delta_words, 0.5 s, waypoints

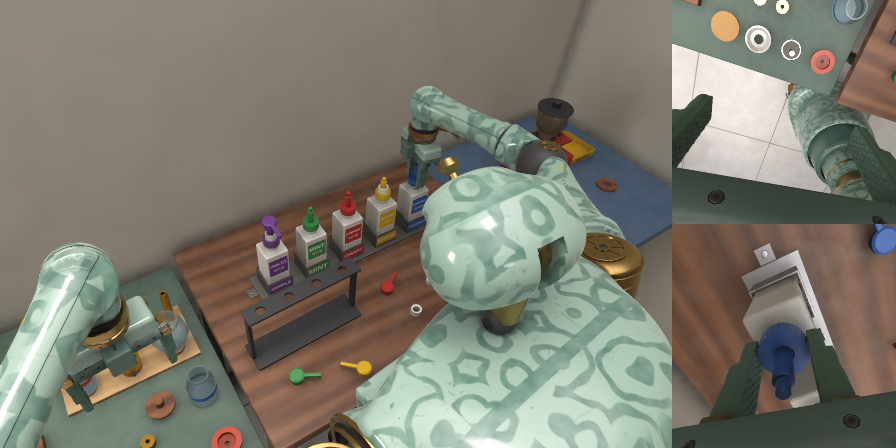R 211 832 998, 0 100 -1, 36 -1 -93, 36. L -273 664 361, 0 100 0, 79 0 61, 110. Base. Camera 993, 1 71 71, 100 -2 0

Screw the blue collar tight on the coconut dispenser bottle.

R down 1 cw 6 open 14 L right 0 B500500500
